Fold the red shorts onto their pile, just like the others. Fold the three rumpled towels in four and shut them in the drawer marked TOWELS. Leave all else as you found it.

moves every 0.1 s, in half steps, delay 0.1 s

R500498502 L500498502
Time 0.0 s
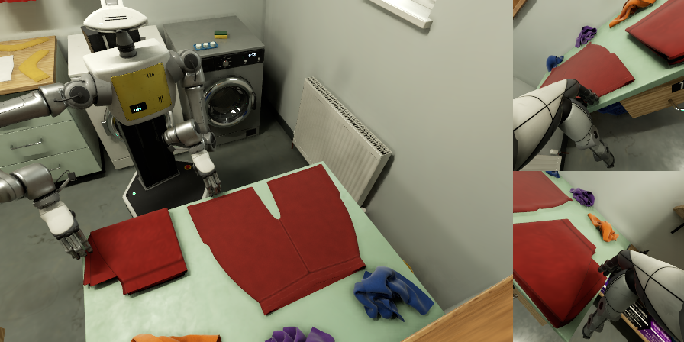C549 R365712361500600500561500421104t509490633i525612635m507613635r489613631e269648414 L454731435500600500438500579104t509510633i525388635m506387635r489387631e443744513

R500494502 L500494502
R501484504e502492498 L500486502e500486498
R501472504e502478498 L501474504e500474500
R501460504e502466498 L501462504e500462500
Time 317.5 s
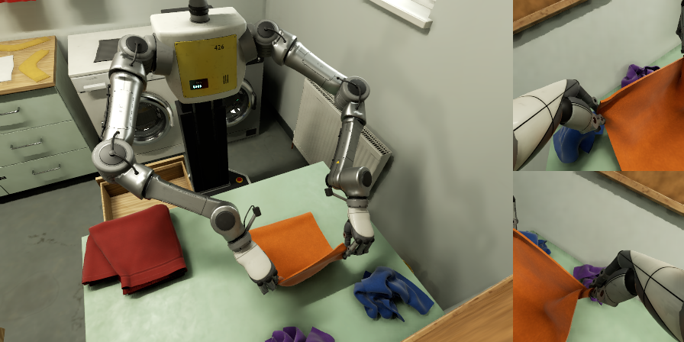C549 R517698323528595488553475419000t518548633i527557637m506547631r489551631e407644385 L579704350488595471479526594000t519449633i527440637m505459630r489449632e590641474

R498498502t505538477 Lt505464478
Rt505538477 Lt505464478
Rt505538477 Lt505464478
Rt505538477 Lt505464478
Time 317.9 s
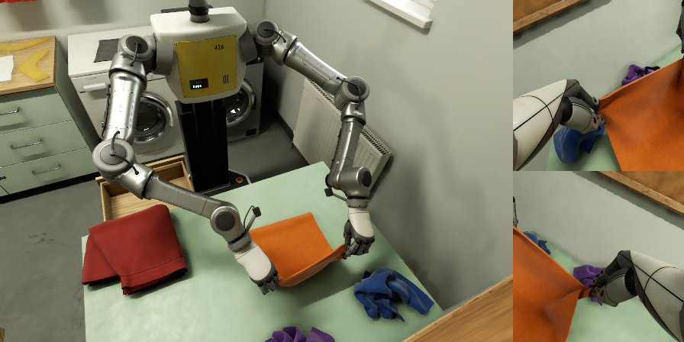C549 R517698323528595488552474419000t518548633i527557637m506547631r489551631e408644385 L579704350489595471478526594000t519449633i527440637m505459630r489449632e590641474

Rt505538477 Lt505464478
Rt505538477 Lt505464478
Rt505538477 Lt505464478
R496498503t505538477 L497498505t505464478
R494500509498500500500t505538477 L496500509500500498500t505464478
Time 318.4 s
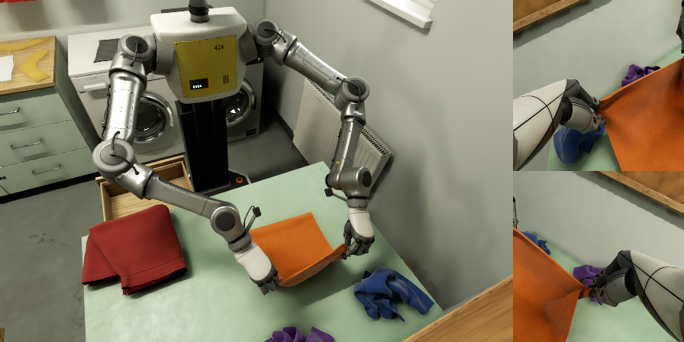C549 R517698323528595488552474419000t518548633i527557637m506547631r489551631e408644385 L579704350489595471478526594000t519449633i527440637m505459630r489449632e590641474

R490504520496502499500t505538477 L493502516497498496500t505464478
R485508529493502497500t505538477 L489506525495498495500t505464478
R483512536491504498500t505538477 L486508533493498495500t505464478
R481512540489504498500t505538477 L483510538491498494500t505464478
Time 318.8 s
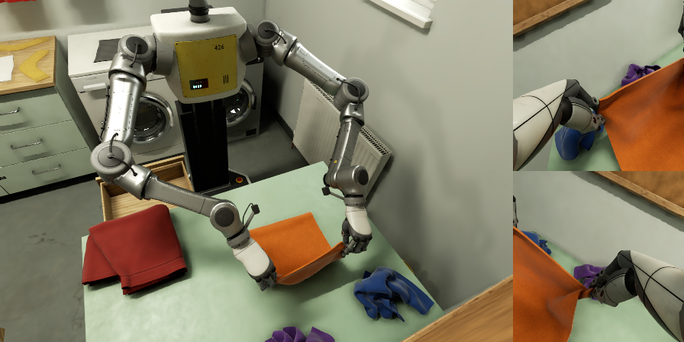C549 R515699326529595485552472419000t518548633i527557637m506547631r489551631e404647386 L578705352491595469478528593000t519449633i527440637m505459630r489449632e591645477

R482516544487504498500t505538477e476536515 L483514538489496494500t505464478
R481518547487502498500t505538477 L483516538489496494500t505464478
R481518547487502498500t505538477 L483516538491496494500t505464478e493548536
R480518545489504498500t505538477 L483514538490496492500t505464478e492542534
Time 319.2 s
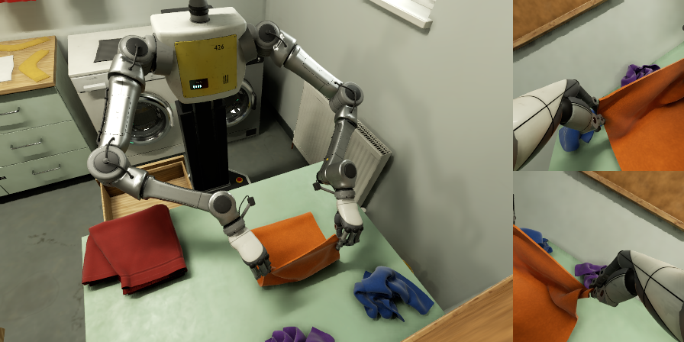C549 R512702333529593477549465420000t518548633i527557637m506547631r489551631e398655389 L576707358495593463477535591000t519449633i527440637m505459630r489449632e591655487

R482518542489504496500t505538477 L483516536491496494500t505464478
R482520542489504496500t505538477 L485518536489498494500t505464478
R482522542487502496500t505538477 L485518536489498494500t505464478
R482524542487502496500t505538477 L485520538489498494500t505464478
